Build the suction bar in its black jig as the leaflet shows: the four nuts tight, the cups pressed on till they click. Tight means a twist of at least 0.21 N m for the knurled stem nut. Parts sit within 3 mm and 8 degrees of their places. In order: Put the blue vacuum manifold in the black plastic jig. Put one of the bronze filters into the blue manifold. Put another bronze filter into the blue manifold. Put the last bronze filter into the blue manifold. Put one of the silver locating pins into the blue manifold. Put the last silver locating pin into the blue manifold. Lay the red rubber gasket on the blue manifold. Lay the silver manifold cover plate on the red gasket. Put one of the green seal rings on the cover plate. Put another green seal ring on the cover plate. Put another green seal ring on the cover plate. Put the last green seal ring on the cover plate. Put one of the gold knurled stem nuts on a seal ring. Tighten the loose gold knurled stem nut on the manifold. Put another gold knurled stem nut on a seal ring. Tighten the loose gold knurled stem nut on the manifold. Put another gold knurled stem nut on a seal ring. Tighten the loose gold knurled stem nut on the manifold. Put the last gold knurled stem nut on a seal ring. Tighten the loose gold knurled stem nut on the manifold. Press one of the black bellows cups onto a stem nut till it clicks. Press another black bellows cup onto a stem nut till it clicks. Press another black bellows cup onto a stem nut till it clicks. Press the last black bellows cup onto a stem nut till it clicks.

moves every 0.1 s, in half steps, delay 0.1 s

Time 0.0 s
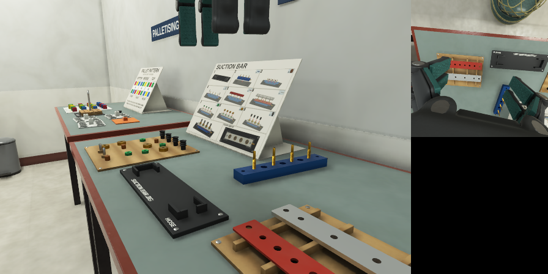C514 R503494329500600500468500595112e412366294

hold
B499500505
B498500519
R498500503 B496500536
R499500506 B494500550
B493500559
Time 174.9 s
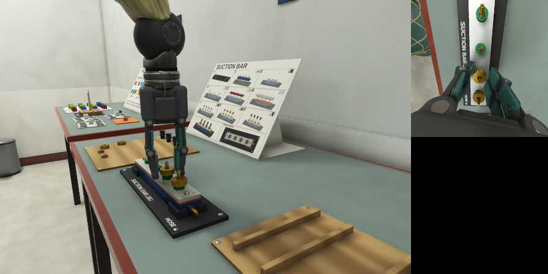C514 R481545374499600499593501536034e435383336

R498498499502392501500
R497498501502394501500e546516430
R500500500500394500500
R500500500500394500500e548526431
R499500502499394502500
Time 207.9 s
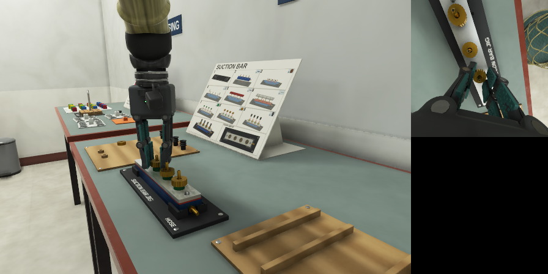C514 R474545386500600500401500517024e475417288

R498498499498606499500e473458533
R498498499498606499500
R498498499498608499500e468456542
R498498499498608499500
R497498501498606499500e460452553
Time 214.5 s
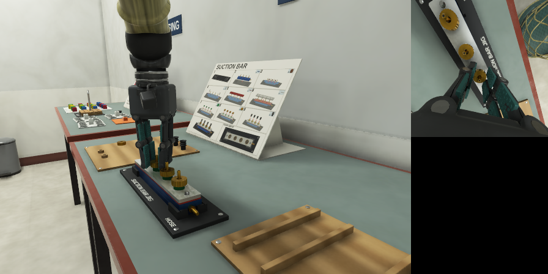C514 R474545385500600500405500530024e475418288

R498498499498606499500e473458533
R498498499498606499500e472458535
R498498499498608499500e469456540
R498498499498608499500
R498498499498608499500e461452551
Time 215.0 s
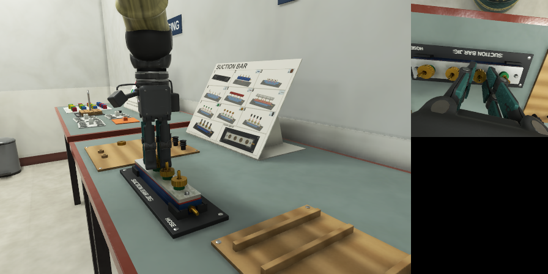C514 R474545385499600500477500597024e469407296

R497498501497608498500e458454554
R497498501497608498500
R497498501498608499500e449456563
R497498501498608499500
R498498499498606499500e446462568
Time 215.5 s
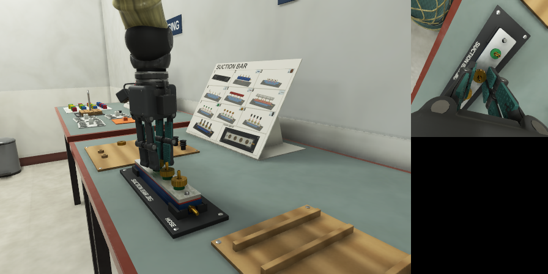C514 R474545385499600500573500569024e457395311

R500498500497594498510
R500498500497558498500e469482540
R499498502498508499500
R498500499500450500500
R500502500499410502500e545528448
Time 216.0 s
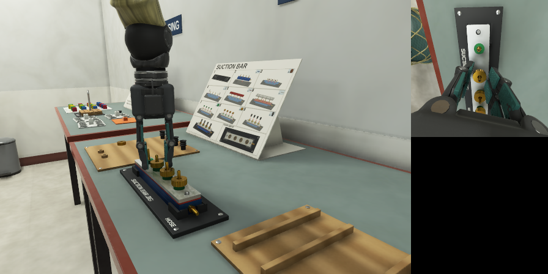C514 R474544385500600499596500528034e448389322

R500500500499394502500
R500500500502392501500e552540436
R499498502502394501500e551544437
R500500500500394500500
R500500500499394502500e542548448
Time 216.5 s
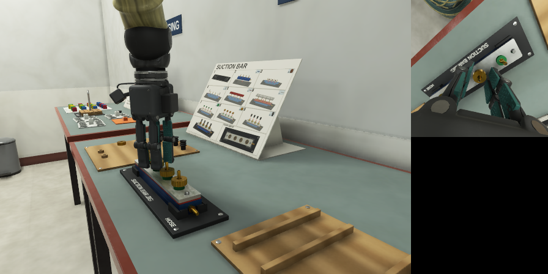C514 R474544385500600499527501596034e461398306

R499500502501394503500
R500500500502394501500e535548453
R500500500500394500500
R497500501500394500500e528544465
R499500502501394503500
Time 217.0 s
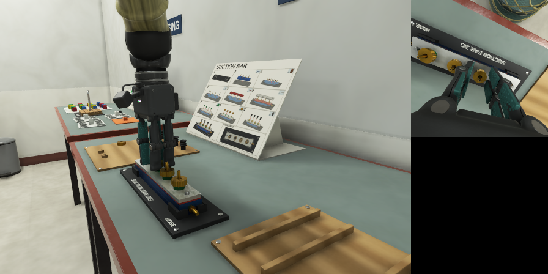C514 R474544385500600499425501566034e473413291

R500500500501396503500e523540472
R499500502500398500500e520536477
R497500501500398500500
R498500499502398501500e515532479
R500500500502398501500e515534479
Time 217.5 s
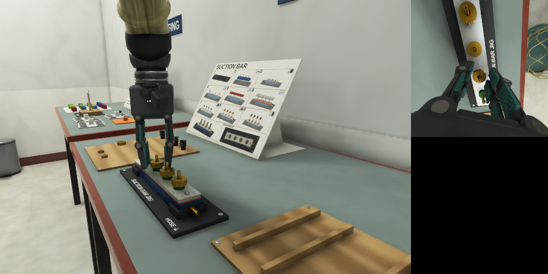C514 R474544385500600499402500482034e477421286

R500500500500398500500
R499500502500400500500e513528487
R497498501499400502500
R500500500499398502500e511528486
R500500500502398501500
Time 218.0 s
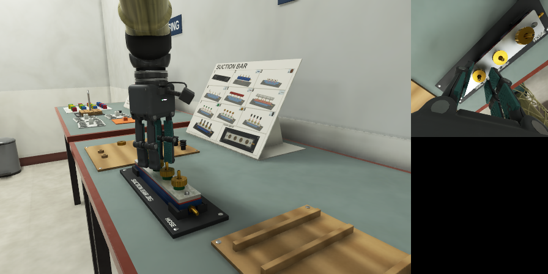C514 R474544385500600499470499405034e481431281

R500500500502400501500e508524486
R497500501500400500500
R499500502500398500500e507522492
R499500502502398501500
R499500497501398503500e506522490
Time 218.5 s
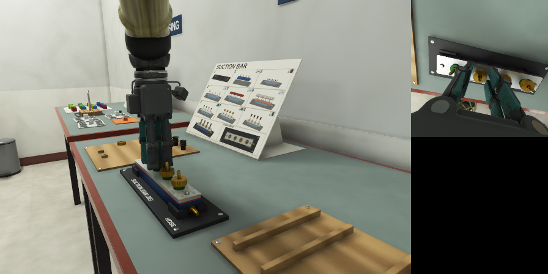C514 R474545385500600499562499422034e483437277

R500498500499398502500
R499500502500416500466e506516494
R499500502500454500500
R500500500500484500500
hold
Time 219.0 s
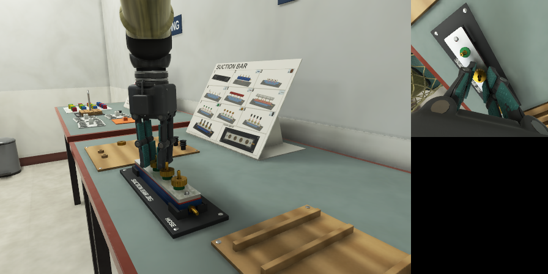C514 R474545385500600499596500471024e484440276

hold
hold
hold
R500500500500544500500
R500500500500586500500e495486504
R500500500498600499500e496486502
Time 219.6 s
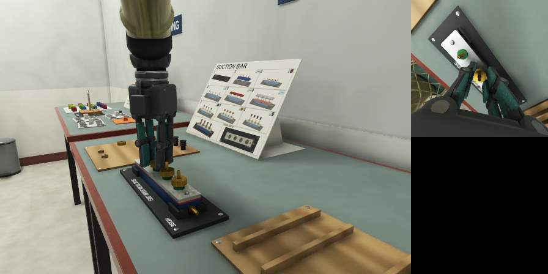C514 R474545385499600499582500442024e484438277

R500500500499602497500
R500500500499602497500e494478510
R500500500498602499500
R500500500498602499500e493478512
R500500500498602499500
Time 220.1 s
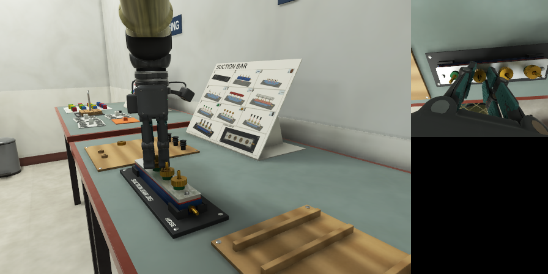C514 R474545386500600500497500400024e482433279

R500500500498602499500e491476511
R500500500498600499500
R500500500498600499500e490474517
R500500500498602499500
R498500499498602499500e487472518
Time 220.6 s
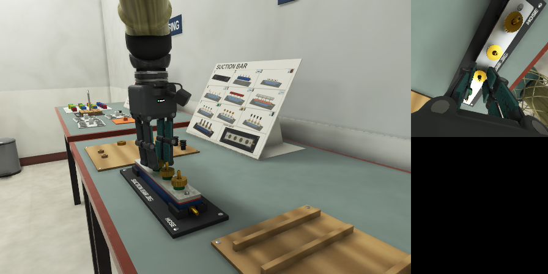C514 R474545386500600500416500446024e479425283

R498500499498602499500
R498500499498602499500e486470520
R498500499498602499500
R498500499498602499500e483466525
R498500499498604499500
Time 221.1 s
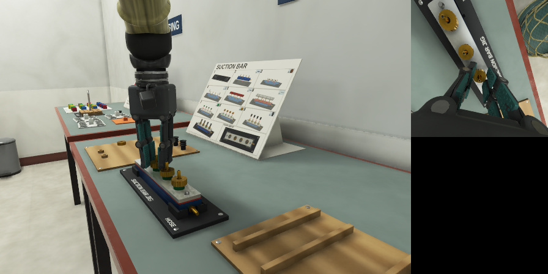C514 R474545385500600500409500541024e475417288

R498500499498606499500e477462531
R498500499498606499500
R498498499498606499500e472458539
R498498499498606499500
R498498499498606499500e464454549
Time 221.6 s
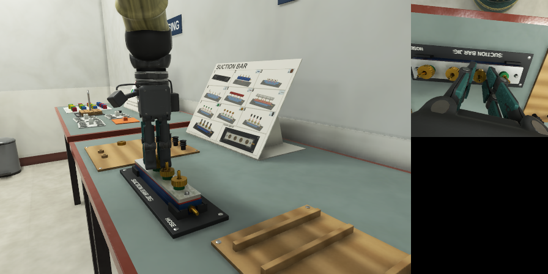C514 R474545385500600500477500597024e470408295

R498498499498606499500e461456551
R498498499498606499500e457456556
R498498499498606499500
R499498502498600499500e452460562
R499498502497582498500
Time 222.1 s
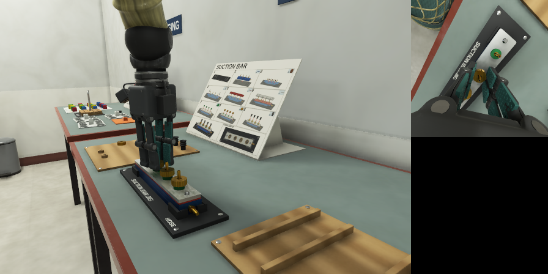C514 R474545385500600500571500571024e459396309

R500498500498564499500e468478542
R500498500500548500500
R498498499500534500500
R498498499498522499500
R498498499498510499500
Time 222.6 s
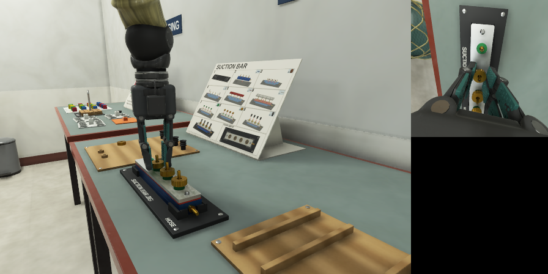C514 R474545386500600499596500529024e450390320

R498498499500508500500
R498500499500508500500
R498500499500506500500
R498500499500508500500
R498500499499510502500
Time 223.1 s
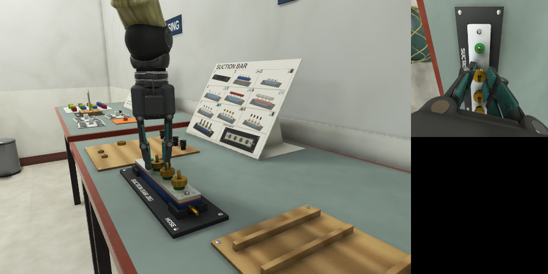C514 R474545385500600499597500524024e449389321

R498500499499510502500e489496514
R498500499500508500500
hold
hold
R498500499498502499516
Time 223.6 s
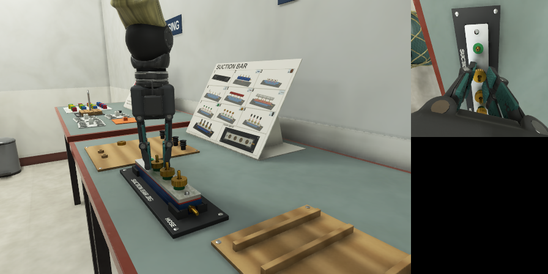C514 R474545385500600500598500519024e448388323

hold
hold
hold
hold
hold
